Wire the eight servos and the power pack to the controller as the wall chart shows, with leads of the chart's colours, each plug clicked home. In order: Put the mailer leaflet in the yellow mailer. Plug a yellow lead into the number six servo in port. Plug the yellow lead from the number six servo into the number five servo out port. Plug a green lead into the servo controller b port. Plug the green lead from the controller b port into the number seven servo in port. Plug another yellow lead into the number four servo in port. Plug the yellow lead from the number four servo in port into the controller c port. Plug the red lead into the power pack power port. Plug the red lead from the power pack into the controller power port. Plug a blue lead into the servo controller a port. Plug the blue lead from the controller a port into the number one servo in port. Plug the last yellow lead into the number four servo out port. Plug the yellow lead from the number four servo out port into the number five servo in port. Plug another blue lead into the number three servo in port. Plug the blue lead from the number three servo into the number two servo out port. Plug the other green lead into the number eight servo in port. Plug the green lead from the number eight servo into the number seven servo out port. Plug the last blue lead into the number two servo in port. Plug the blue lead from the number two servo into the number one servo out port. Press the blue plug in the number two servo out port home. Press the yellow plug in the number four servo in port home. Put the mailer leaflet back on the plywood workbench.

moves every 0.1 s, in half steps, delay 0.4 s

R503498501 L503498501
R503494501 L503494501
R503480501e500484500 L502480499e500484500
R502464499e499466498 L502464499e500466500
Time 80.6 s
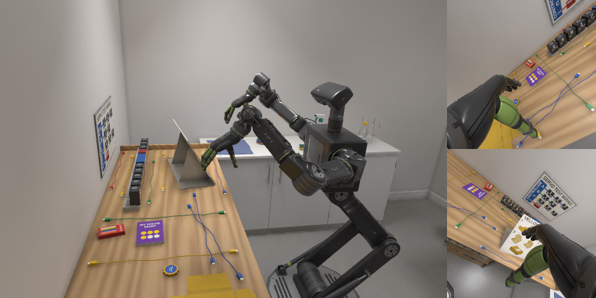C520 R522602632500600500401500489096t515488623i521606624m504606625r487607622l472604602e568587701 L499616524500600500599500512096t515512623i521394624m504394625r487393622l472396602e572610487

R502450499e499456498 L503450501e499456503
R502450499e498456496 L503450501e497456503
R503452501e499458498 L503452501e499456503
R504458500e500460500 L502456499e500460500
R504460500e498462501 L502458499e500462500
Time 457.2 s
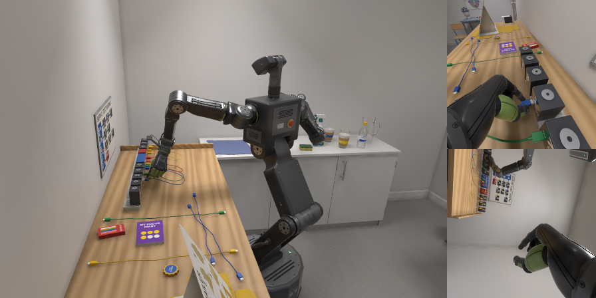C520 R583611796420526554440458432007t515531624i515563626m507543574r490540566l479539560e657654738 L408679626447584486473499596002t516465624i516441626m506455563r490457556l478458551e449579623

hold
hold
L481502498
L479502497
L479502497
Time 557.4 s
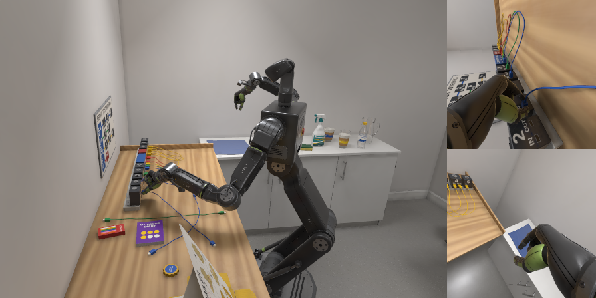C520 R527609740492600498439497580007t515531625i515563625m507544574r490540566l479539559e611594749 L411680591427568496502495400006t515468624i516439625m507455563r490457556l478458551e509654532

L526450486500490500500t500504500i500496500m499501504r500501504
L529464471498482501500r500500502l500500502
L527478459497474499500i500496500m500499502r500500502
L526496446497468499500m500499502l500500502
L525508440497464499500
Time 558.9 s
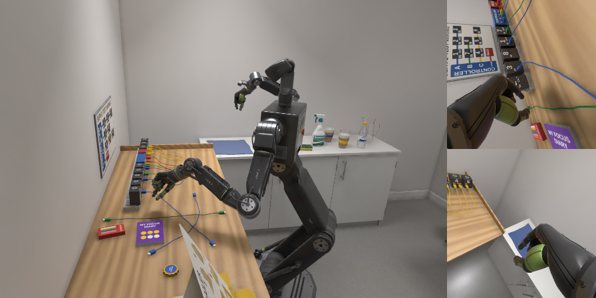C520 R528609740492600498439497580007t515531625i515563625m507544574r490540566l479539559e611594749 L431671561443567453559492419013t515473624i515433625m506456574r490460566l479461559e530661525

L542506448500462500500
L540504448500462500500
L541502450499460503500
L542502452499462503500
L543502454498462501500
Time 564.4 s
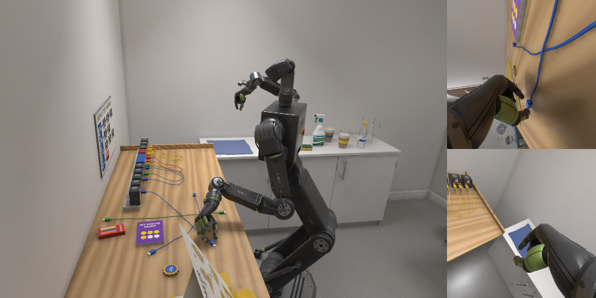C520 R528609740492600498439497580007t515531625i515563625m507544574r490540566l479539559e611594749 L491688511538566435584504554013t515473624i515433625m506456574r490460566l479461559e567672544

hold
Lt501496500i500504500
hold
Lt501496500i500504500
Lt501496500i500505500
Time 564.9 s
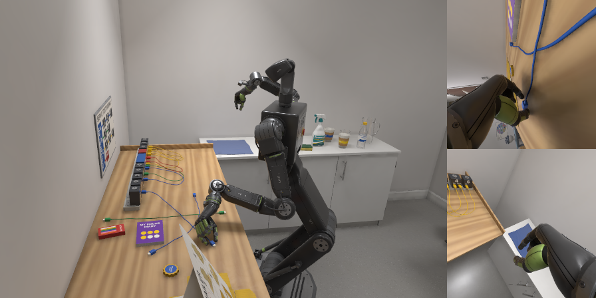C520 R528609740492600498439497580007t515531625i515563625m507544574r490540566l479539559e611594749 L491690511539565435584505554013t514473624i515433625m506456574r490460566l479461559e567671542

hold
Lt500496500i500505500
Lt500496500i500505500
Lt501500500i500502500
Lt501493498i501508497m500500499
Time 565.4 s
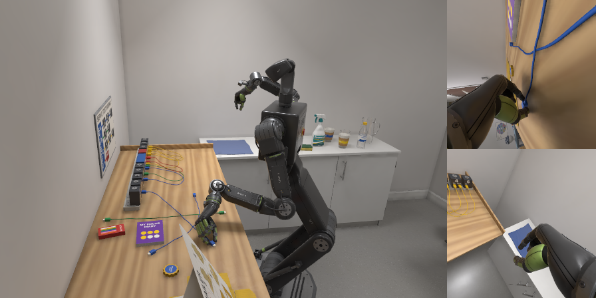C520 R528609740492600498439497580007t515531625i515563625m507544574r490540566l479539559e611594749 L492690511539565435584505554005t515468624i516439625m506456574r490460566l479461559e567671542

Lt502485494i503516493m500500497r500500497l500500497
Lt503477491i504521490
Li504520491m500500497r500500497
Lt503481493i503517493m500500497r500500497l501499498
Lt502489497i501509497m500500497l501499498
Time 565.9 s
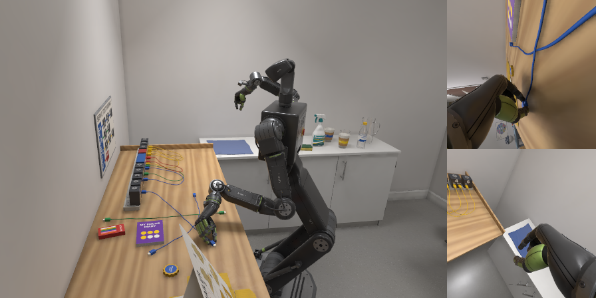C520 R528609740492600498439497580007t515531625i515563625m507544574r490540566l479539559e611594749 L492690511539565435584505554003t514467624i516442625m506456574r490460566l479461559e567671542

Lm500500497r500500497l501499498
Lm500500497r500500497l500500498
Lm500500497l500500498
L497494499
L498484501m500500497r500499498l500499498
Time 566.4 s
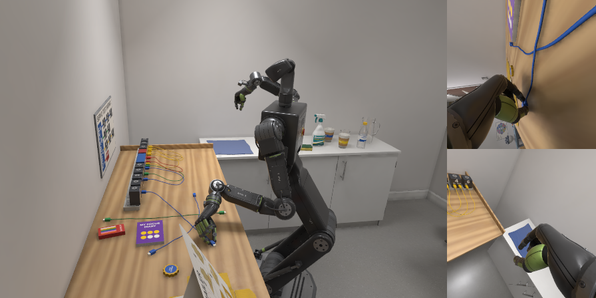C520 R528609740492600498439497580007t515531625i515563625m507544574r490540566l479539559e611594749 L492690511539565435584505554002t515466624i516442625m506456568r490460561l479459555e567671542

L495466503500502500500
L489450505500504500500
L479444512499510498500m500499498r499499499
L466452518498518496500
L453466522498526496500
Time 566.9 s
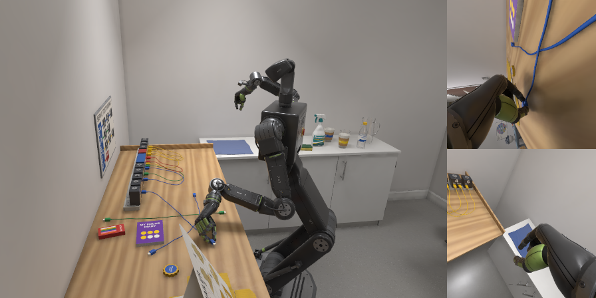C520 R528609740492600498439497580007t515531625i515563625m507544574r490540566l479539559e611594749 L491688511539565435584504554002t515466624i516442625m506456565r490460558l479459552e567671542

L445482523500532496500r500498499e469494477
L439492526500534496500e471492476
L441496530500536496500
L444496531498538496500t502487496i502511496
L447496533498538496500t502485495i502514495
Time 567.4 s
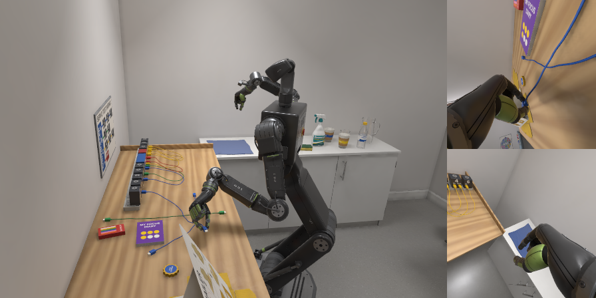C520 R528609740492600498439497580007t515531625i515563625m507544574r490540566l479539559e611594749 L481676516527564428593503537003t515466624i516442625m506455562r490458556l478458551e558670537

L451496536498536496500t503482494i503516494
L453496537500536496500t502485495i502514495
L453498537501538497500t502487496i502511496
L454496539499538498500t502486495i502514495
L457496540499538498500t502483494i503516493
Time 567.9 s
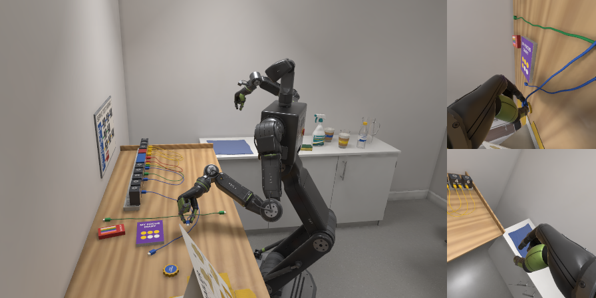C520 R528609740492600498439497579007t515531625i515563625m507544574r490540566l479539559e611594749 L466675523506562422600499507002t515466624i516443625m506455562r490457556l478458551e553669533

L458496542501536497500t503481493i504519492
L459496541501536497500t503478492i504521491
L459496541499538498500t503476490i503523489
L460496543499538498500
L463494544499538498500t505476491
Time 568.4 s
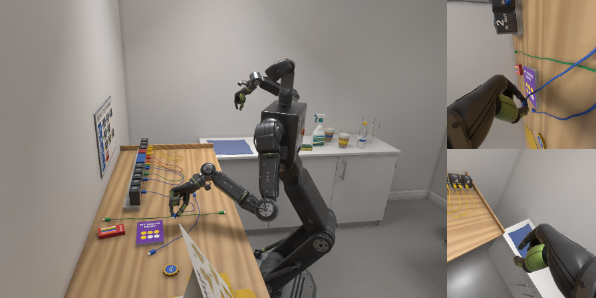C520 R528609740492600498439497580007t515531625i515563625m507544574r490540566l479539559e611594749 L453674534482561423596496473002t515466624i516443625m506455562r490457556l478458551e547666528

L466494545501538497500i504523490
L466494545501536497500
L466494545501536497500
L468494546502538499500
L471492547504538498500
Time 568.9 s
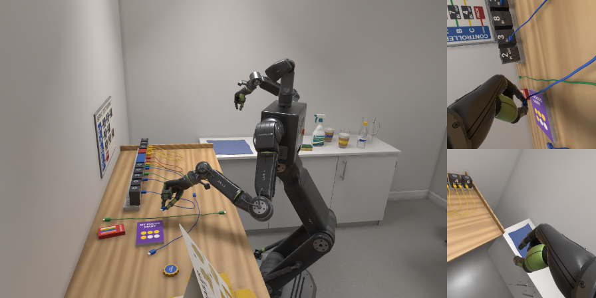C520 R528609740492600498439497580007t515531625i515563625m507544574r490540566l479539559e611594749 L442673546458561433582493443002t514465624i516443625m506455562r490457556l478458551e540661523

L474492548504538498500
L474490548504538500500
L478490548504536500500
L481488549504536500500
L482488548504538500500
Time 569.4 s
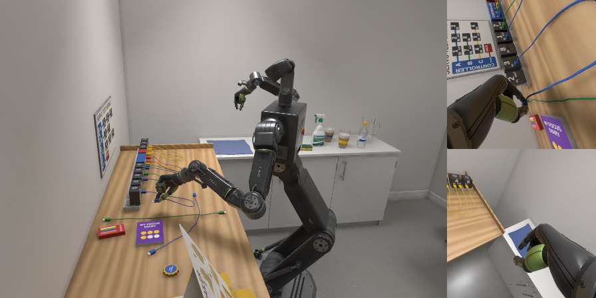C520 R528609740492600498439497580007t515531625i515563625m507544574r490540566l479539559e611594749 L431671561438563453555492417001t514465624i516442625m506455562r490457556l478458551e530652516

L483490545506538499500
L486496542506536499500
L485506534506530499500
L482516524504524500500
L484522514504516498500
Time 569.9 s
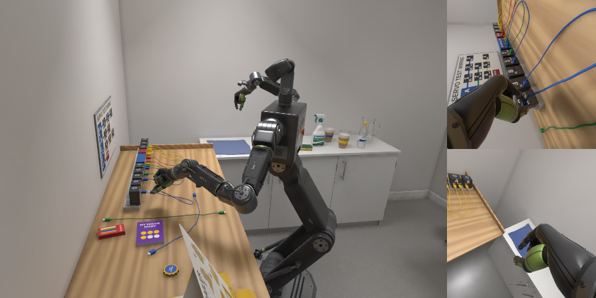C520 R528609740492600498439497580007t515531625i515563625m507544574r490540566l479539559e611594749 L425669575426564479523495403001t515465624i516442625m506455562r490457556l478458551e520642511

L489522505502508499500t504480492i504520491
L494516501t503487496i502513495
Lt503490497i501510496
L502500499
hold
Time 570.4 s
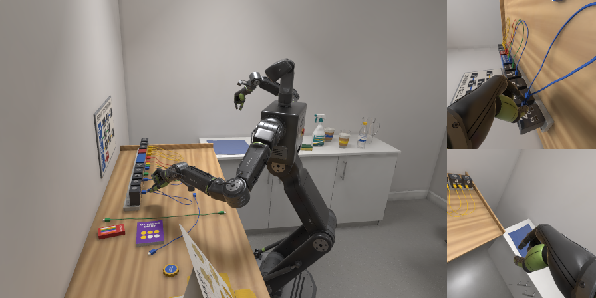C520 R527609740492600498439497580007t515531625i515563625m507544574r490540566l479539559e611594749 L421673581425565495505498400001t515465624i517442625m506455562r490457556l478458551e514638512

hold
hold
hold
hold
hold
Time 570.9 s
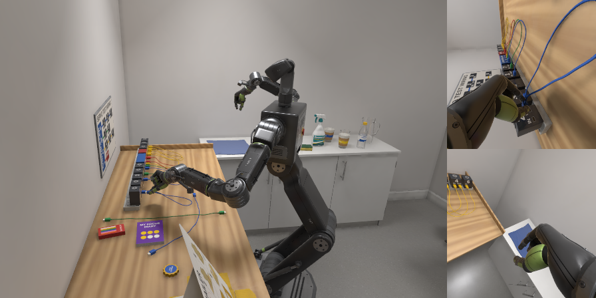C520 R527609740492600498439497580007t515531625i515563625m507544574r490540566l479539559e611594749 L421675581424565495505498400002t516466624i516442625m506455562r490457556l478458551e514638512

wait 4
L504496498
hold
L502498499t500490497
hold
hold
L500500500500502500500
L500504500
L499508498499504498500
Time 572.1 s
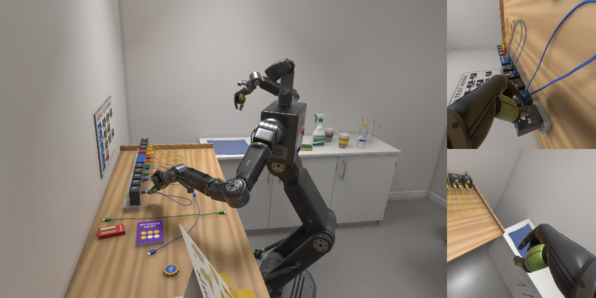C520 R528609740492600498439497580007t515531625i515563625m507544574r490540566l479539559e611594749 L421675581424565495505498400002t516466624i516442625m506455562r490457556l478458551e514638512

L497512499497506499500
L495514498497508499500
L495516498497508499500
L492510497
L490504498500502500500
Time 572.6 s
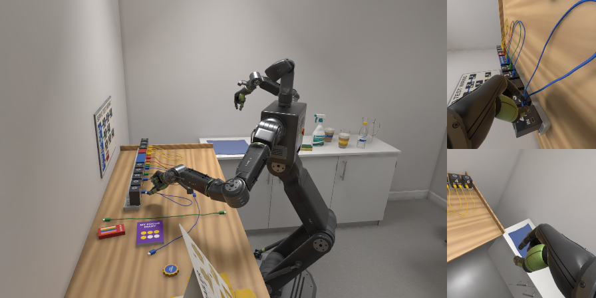C520 R527609740492600498439497580007t515531625i515563625m507544574r490540566l479539559e611594749 L421676581425566496503498400002t515466624i516442625m506455562r490457556l478458551e514638512

L490500498
L492498497
L495500498
L497500499
L500498500
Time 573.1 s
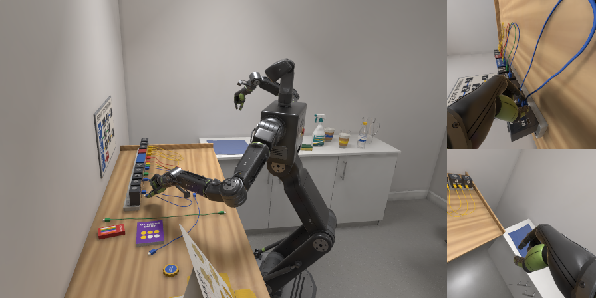C520 R527609740492600498439497580007t515531625i515563625m507544574r490540566l479539559e611594749 L418679581425566499498496400002t515466624i516442625m506455562r490457556l478458551e512638513

hold
hold
hold
hold
hold
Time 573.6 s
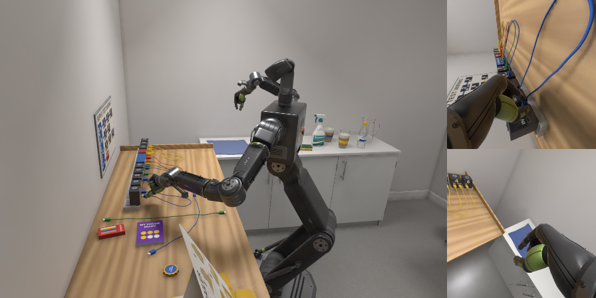C520 R527609740492600498439497580007t515531625i515563625m507544574r490540566l479539559e611594749 L417679581425566499498496400002t515466624i516442625m506455562r490457556l478458551e511638514

hold
L498498496
L494498496
L492498497
L493500499
L495500498
L491498495
L489498494t501487495i502513496
L486500493t501484494i502515495
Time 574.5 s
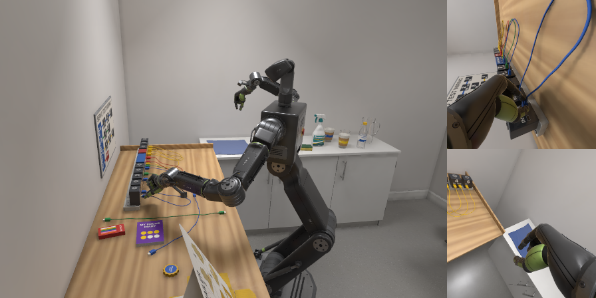C520 R527609740492600498439497580007t515531625i515563625m507544574r490540566l479539559e611594749 L415680580425566499498496400002t515466624i516442625m506455562r490457556l478458551e510638515

L484500494t501482493i503517493
L484498494t501480492i503520492
L484496494t502478491i504522490
L484498494t502476490i504523490
hold
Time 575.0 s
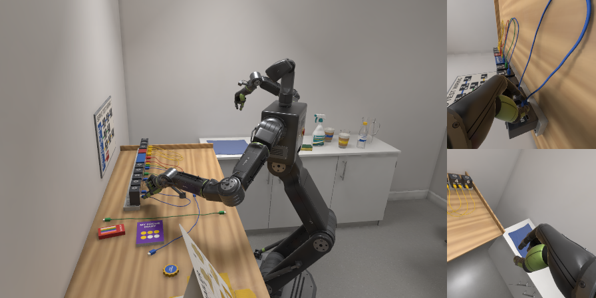C520 R528609740492600498439497579007t515531625i515563625m507544574r490540566l479539559e611594749 L414680580426567500497496400002t516465624i516442625m506455562r490457556l478458551e509639516

Lt501476490
hold
L487496495503494501500
L488494497505490502500
L486496498506492504500
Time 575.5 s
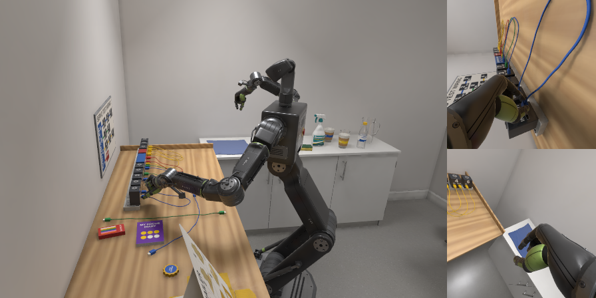C520 R528609740492600498439497580007t515531625i515563625m507544574r490540566l479539559e611594749 L414680580426567500497496400001t516465624i516442625m506455562r490457556l478458551e509639516

L483498497
hold
hold
hold
Lt500478491
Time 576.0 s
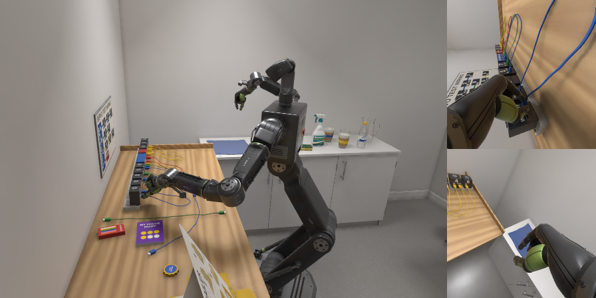C520 R528609740492600498439497580007t515531625i515563625m507544574r490540566l479539559e611594749 L414680580425567499501500400001t516465623i516442625m506455562r490457556l478458551e510640516

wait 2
L489498494
L486498493
L484498494498500501500
L482498495
L482498495498502501500
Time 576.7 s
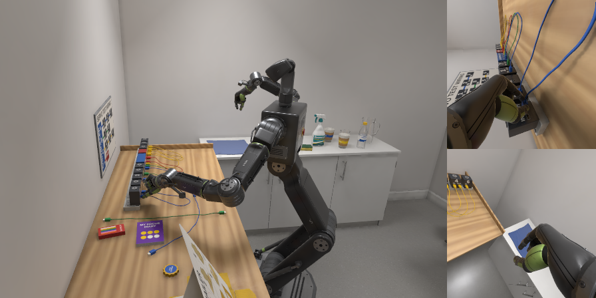C520 R528609740492600498439497580007t515531625i515563625m507544574r490540566l479539559e611594749 L413680580425566499501500400001t516464623i516442625m506455562r490457556l478458551e509640516

L484498494496504502500t498479492
L492498497
L499498498496502502500
L504498498t497479491i505525488
L506498499498502501500
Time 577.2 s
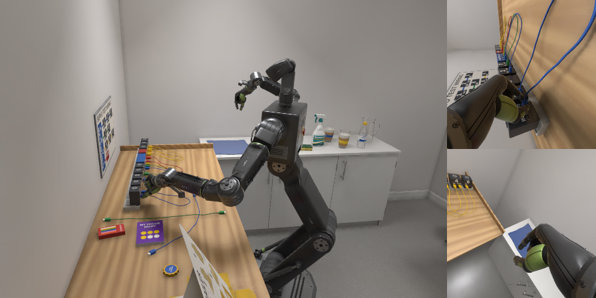C520 R528609740492600498439497579007t515531625i515563625m507544574r490540566l479539559e611594749 L413680581426567499499498400001t517464623i516441625m506455562r490457556l478458551e508640517

L506498499
hold
L500496500
L496496500
L495496498
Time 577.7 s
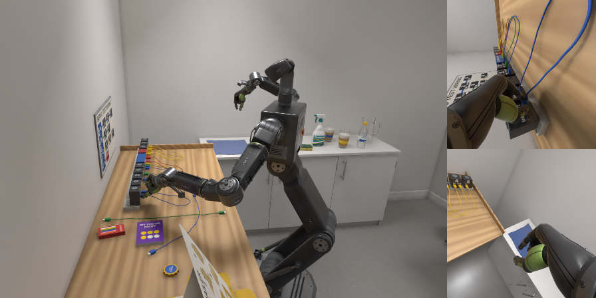C520 R527609740492600498439497580007t515531625i515563625m507544574r490540566l479539559e611594749 L413680580425567499498496400001t516465623i516442625m506455562r490457556l478458551e509639516

L497496497498500501500
hold
hold
Lt499483494i504519492
Lt499494498i501507498
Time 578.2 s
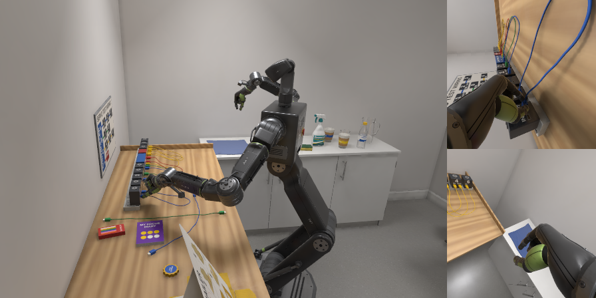C520 R528609740492600498439497580007t515531625i515563625m507544574r490540566l479539559e611594749 L413680580426567499498496400001t516465623i516442625m506455562r490457556l478458551e509639516

L497498499t500501500i499499500
Lt499503500i498498500
Lt499502500i499499500
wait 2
L504494498
L506486499
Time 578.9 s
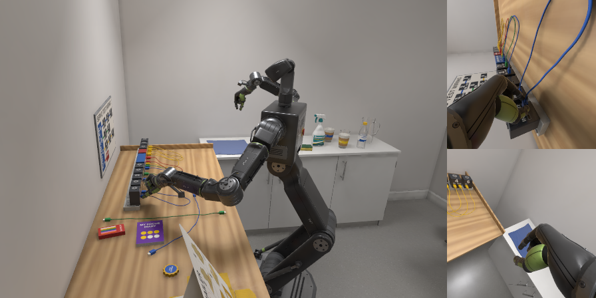C520 R528609740492600498439497580007t515531625i515563625m507544574r490540566l479539559e611594749 L413680580425566499498496400005t516467623i516439626m506455562r490457556l478458551e508639516

L511474499
L513460500t500499500i500500499
L514448498t499500500m500500502r500501502l500501502
L507440492502498499500t499505501i499494500m500501507r500503503l500501504
L489440481502496499500m500501505r500502506l500501503
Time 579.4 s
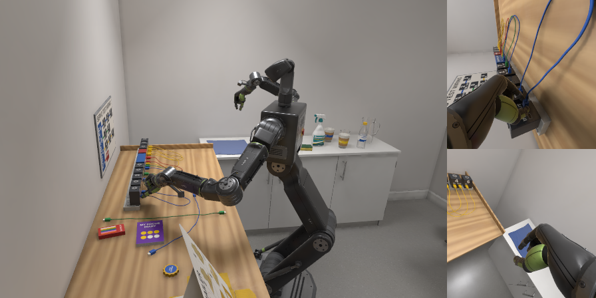C520 R527609740492600498439497580007t515531625i515563625m507544574r490540566l479539559e611594749 L413679580425567499498496400005t516467623i516439626m506455562r490457556l478458551e508638516

L468444469503494501500t500505501m500501507r500501504l501501505
L448460454504490500500m500500505
L434476443504490500500m500500505r500500502l501501504
L431494437504490500500t500501500r500500502l500500502
L437510435505490502500m500500502r500500502
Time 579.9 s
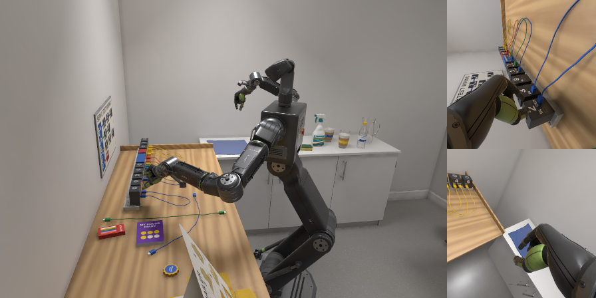C520 R528609740492600498439497580007t515531625i515563625m507544574r490540566l479539559e611594749 L414665579425567498499496400010t515470624i515435625m507456567r490460559l478460554e508632512

L442526432503490503500r500500502l500500501
L448540431503490503500r500500502
L459552435503492503500r500500502
L467560443502494504500
L476562458499496503500
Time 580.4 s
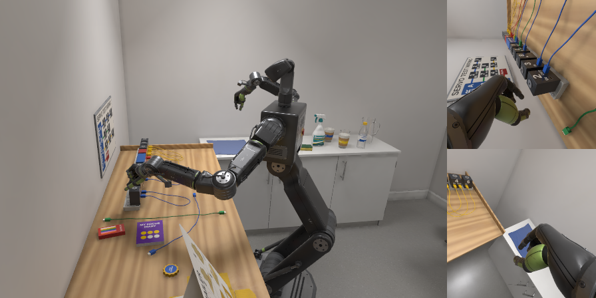C520 R527609740492600498439497580007t515531625i515563625m507544574r490540566l479539559e611594749 L397661564426567494508501400013t515473624i515433625m507456573r490460564l478461559e503632516

L483558473
L491542486
L497528495
L501512497
L503502501500498500500
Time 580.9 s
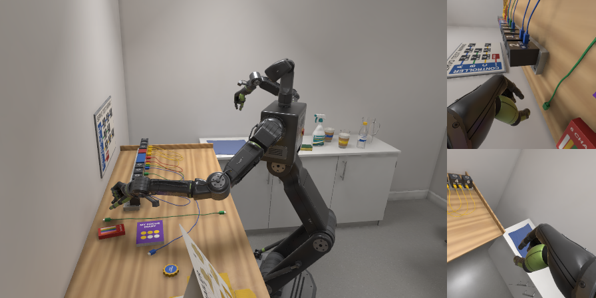C520 R527609740492600498439497580007t515531625i515563625m507544574r490540566l479539559e611594749 L386676548425566492514504401013t515473624i515433625m507457574r490460566l479461560e498638526

hold
hold
hold
hold
hold
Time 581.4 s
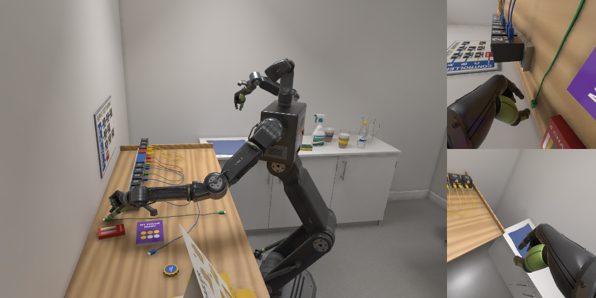C520 R527609740492600498439497580007t515531625i515563625m507544574r490540566l479539559e611594749 L385683546425565491515503401013t515473624i515433625m507457574r490460566l479461560e496641530

hold
hold
L501496497
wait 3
L500500500
L497502499
L495506498
L492512497
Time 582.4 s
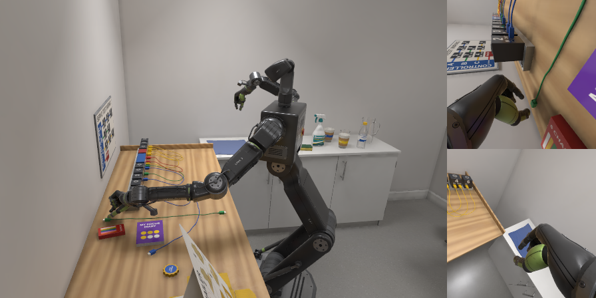C520 R527609740492600498439497580007t515531625i515563625m507544574r490540566l479539559e611594749 L385683546425565491515503401013t515473624i515433625m507457574r490460566l479461560e496640530

L493516499
L497518499
L499514498
L502512499
L503508501
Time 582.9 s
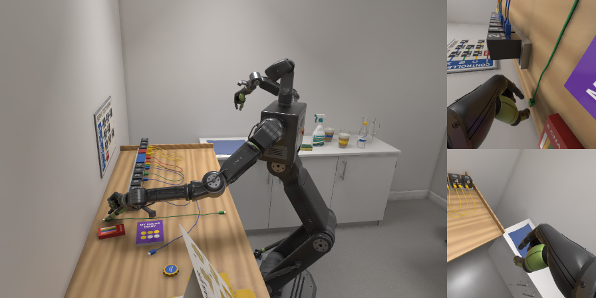C520 R527609740492600498439497580007t515531625i515563625m507544574r490540566l479539559e611594749 L383686545425565491515503401013t515473624i515433625m507457574r490460566l479461560e493640534

L502504499
hold
hold
hold
Lt500495500i501506500
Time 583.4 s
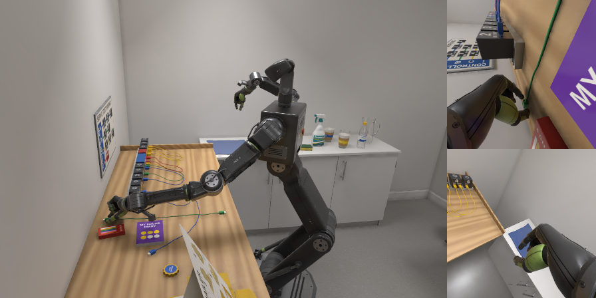C520 R527609740492600498439497579007t515531625i515563625m507544574r490540566l479539559e611594749 L383689545425565491515503401013t515473624i515433625m507457574r490460566l479461560e492641536

hold
Lt500495500i501506500
Lt500496500i500506500
Lt500496500i500505500
Lt500496500i501506500
Lt501491497i502509496m500500499r500500499l500500499
Lt501482493i503518492m500500497r500500497l500500497
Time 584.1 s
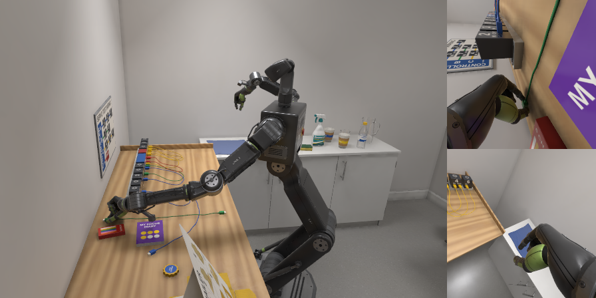C520 R527609740492600498439497580007t515531625i515563625m507544574r490540566l479539559e611594749 L383689545425565491515503401005t515468624i516439626m507456574r490460566l479461560e492640536

Lt503474489i505525488l501500497
Lt503475490i505523489m500500497r500500497
Li505524489m500500497r500500497l501499498
Lm500500497l501499498
Lm500500497r500500497l500500498
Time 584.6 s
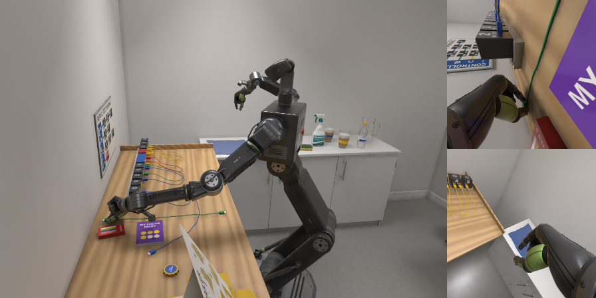C520 R527609740492600498439497580007t515531625i515563625m507544574r490540566l479539559e611594749 L383689545425565491515503401002t515466624i516443625m507456573r490460565l478461559e492640536

Lm500500497r500500497l500500498
hold
L503490501m500500497r500499498l500499498
L504480500
L506460499
L512436503499500503500m500499498r499499498l500499498
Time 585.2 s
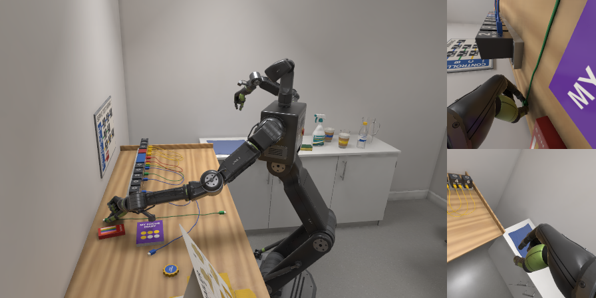C520 R527609740492600498439497580007t515531625i515563625m507544574r490540566l479539559e611594749 L383689545425565491515503401001t515466624i516443625m507456566r490460559l479460554e492640536

L520414506495500504500
L532402512493500503500
L540406524493502503500r500498499e533460434
L547420540493504503500
L553444557495506503500
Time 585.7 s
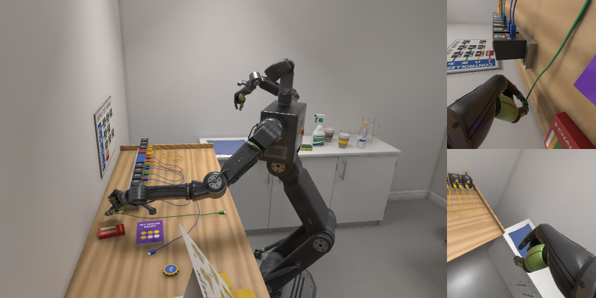C520 R527609740492600498439497579007t515531625i515563625m507544574r490540566l479539559e611594749 L384679546424565490515502401001t515466624i516443625m507455564r490459557l478459551e495640530

L554466574496508502500
L557482586500512500500
L558492592501514497500
L556498593503512497500
L555500596504512498500
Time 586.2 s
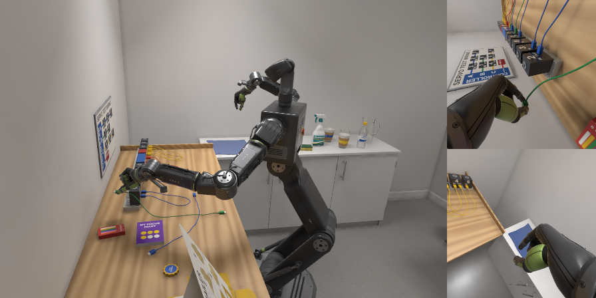C520 R527609740492600498439497580007t515531625i515563625m507544574r490540566l479539559e611594749 L397659558422561488512495401002t515466624i516443625m507455563r490457555l478458551e505630513

L554504596502510499500
L548514599501506497500
L538522597503502497500
L529534592503498497500
L519542579501496497500
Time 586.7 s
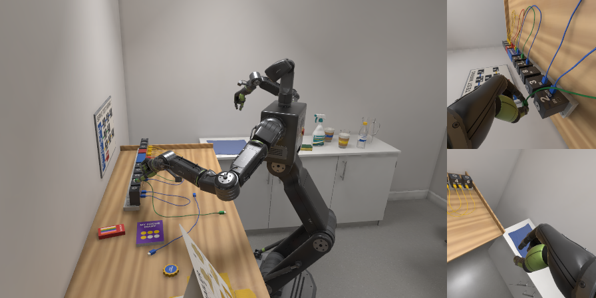C520 R527609740492600498439497580007t515531625i515563625m507544574r490540566l479539559e611594749 L412659584422563497501496400002t515466624i516443625m507455563r490457555l478458551e506633515

L508546560501494497500
L502542537
L496532515500498500500
L496520502
L499508498
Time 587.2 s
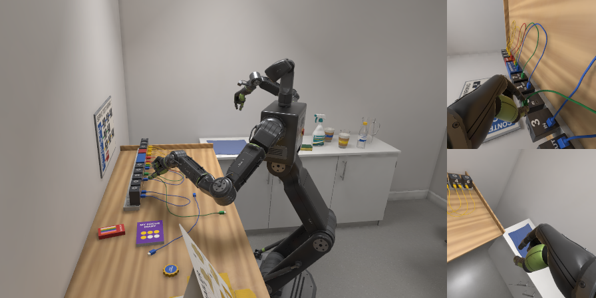C520 R527610740492600498439497580007t515531625i515563625m507544574r490540566l479539559e611594749 L418669606424565496503497400002t515466624i516443625m507455563r490457555l478458551e503647529

hold
hold
hold
hold
hold
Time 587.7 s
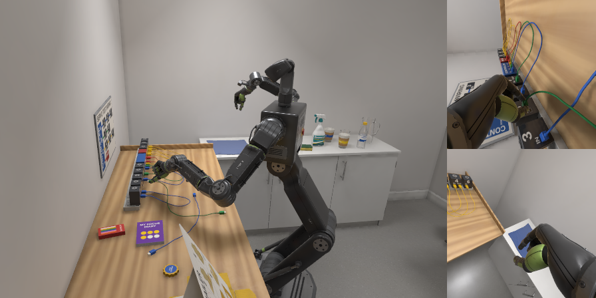C520 R528609740492600498439497580007t515531625i515563625m507544574r490540566l479539559e611594749 L417674608424565495504497400002t515466624i516443625m507455563r490457555l478458551e503649532

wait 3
L501500497
L499504498500498500500
L497508499
L495512498
L492516497
L492516497t504475490i504523490
L492512497
L490506498
L490502498
